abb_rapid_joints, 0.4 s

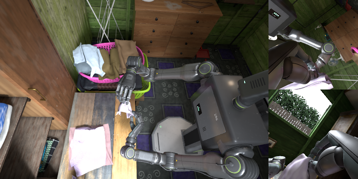R joints 42 25 115 86 -73 -18, 599 -78 853, 18 68 -71, 19 68 71, 0, tips 18 51 146, 25 68 149, 5 68 149, -15 64 145, -33 66 130. L joints 25 -4 94 98 -94 -145, 549 -69 672, 34 -94 4, 93 33 -16, 0, tips 16 -49 149, 26 -60 149, 5 -61 149, -15 -58 145, -33 -60 130. Torso joints 656. Camera 624 276 1616, -8 -49 -87, -100 2 8
T_ROB_R: MoveAbsJ [42.4,24.9,114.9,86.1,-73.1,-17.8], vmax, fine, tool0;
T_ROB_R: g_MoveTo 0.0;
T_ROB_R: Set_thumb [17.9,51.0,145.6];
T_ROB_R: Set_index [25.3,68.0,148.6];
T_ROB_R: Set_middle [5.1,67.8,148.5];
T_ROB_R: Set_ring [-15.0,63.7,144.7];
T_ROB_R: Set_little [-33.2,66.1,130.1];
T_ROB_L: MoveAbsJ [25.4,-4.4,93.9,97.8,-94.4,-145.2], vmax, fine, tool0;
T_ROB_L: g_MoveTo 0.0;
T_ROB_L: Set_thumb [16.2,-48.6,148.8];
T_ROB_L: Set_index [26.2,-59.7,149.4];
T_ROB_L: Set_middle [4.7,-60.6,148.7];
T_ROB_L: Set_ring [-15.3,-57.5,145.0];
T_ROB_L: Set_little [-33.0,-59.8,130.4];
Set_torso [656.0];

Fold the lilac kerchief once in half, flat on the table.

T_ROB_R: MoveAbsJ [41.1,26.3,115.8,85.3,-71.6,-17.2], vmax, fine, tool0;
T_ROB_R: Set_thumb [19.3,59.7,142.5];
T_ROB_R: Set_index [24.8,62.1,146.7];
T_ROB_R: Set_middle [5.4,64.3,146.7];
T_ROB_R: Set_ring [-15.0,64.0,144.7];
T_ROB_L: MoveAbsJ [24.9,-2.6,93.1,104.1,-90.4,-136.5], vmax, fine, tool0;
T_ROB_L: Set_thumb [18.9,-65.4,143.3];
T_ROB_L: Set_index [24.6,-51.2,146.6];
T_ROB_L: Set_middle [5.0,-57.6,147.6];
T_ROB_L: Set_ring [-15.3,-57.4,145.0];
T_ROB_L: Set_little [-32.9,-60.2,130.3];
